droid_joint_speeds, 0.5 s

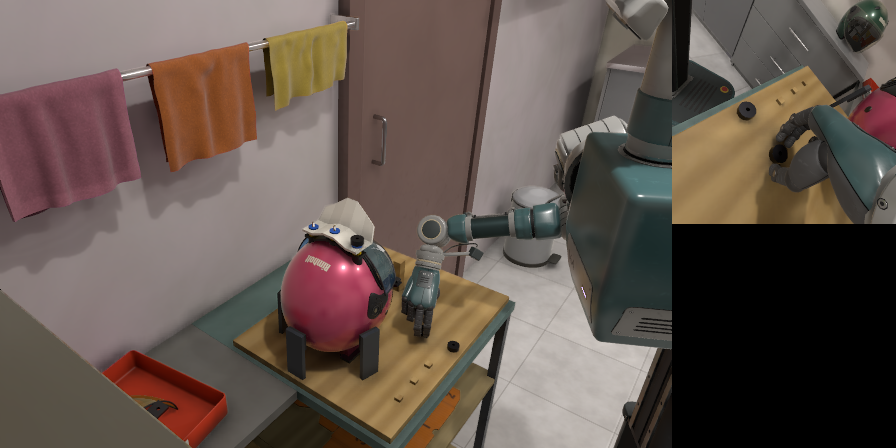R joints -25 44 12 92 85 -76 -98, 282 -358 801, 1 0 -100, 17 98 1, 32, tips 15 23 124, 24 70 125, 6 70 125, -10 40 66, -22 39 60. Torso joints 821. Base. Camera 330 646 1639, 14 -86 -50, -99 -16 0

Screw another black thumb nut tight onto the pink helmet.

[0.02, -0.01, -0.02, -0.03, -0.01, 0.01, -0.02, 0.74, -0.001, 0.009, 0.000, 0.000, -0.008, 0.000, 0.000, -0.008, 0.000, 0.000, 0.000, 0.000, 0.000, 0.000, 0.000, 0.000, 0.000, 0.000, 0.000]
